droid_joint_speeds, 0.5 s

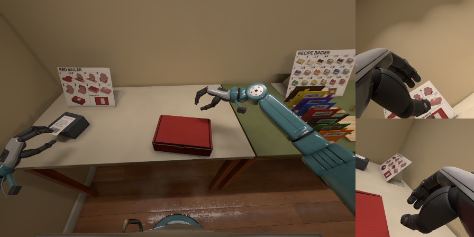R joints 53 35 -42 81 103 -49 -36, 573 -107 178, 6 57 -82, 56 66 50, 22, tips 15 28 124, 21 65 125, 4 65 125. L joints -6 38 34 69 -36 66 81, 426 520 138, 81 -40 -43, -42 12 -90, 36, tips 15 -21 124, 22 -73 125, 4 -72 125. Torso joints 332. Base. Head 0 48. Camera 139 -4 566, 67 0 -74, 0 -100 0

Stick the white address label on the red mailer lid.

[-0.01, 0.01, 0.02, -0.02, 0.03, -0.02, -0.04, 0.77, 0.000, 0.000, 0.000, 0.000, 0.000, 0.000, 0.000, 0.000, 0.000, -0.03, -0.01, 0.01, 0.08, -0.01, -0.05, 0.01, 0.63, 0.000, 0.000, 0.000, 0.000, 0.000, 0.000, 0.000, 0.000, 0.000, 0.000, -0.032, 0.213, -0.036, 0.00, 0.00]
